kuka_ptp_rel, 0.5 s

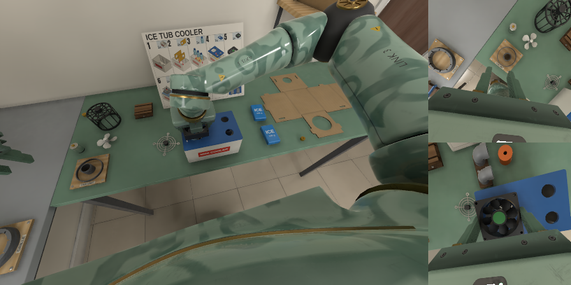R joints 105 20 -105 116 -140 95 74, 450 -40 136, 35 -1 -94, -5 -100 -1, 80. L joints 107 86 -92 133 -136 108 36, 399 388 211, 27 12 -95, 41 -91 0, 34. Torso joints 298. Base. Camera 147 -19 518, 50 -15 -85, -28 -96 0

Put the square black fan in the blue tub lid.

R: PTP_REL {A1 -1.43, A2 -0.22, A3 -0.94, A4 -0.45, A5 -1.46, A6 -0.83, A7 0.74}
R: GRIP(72.2)
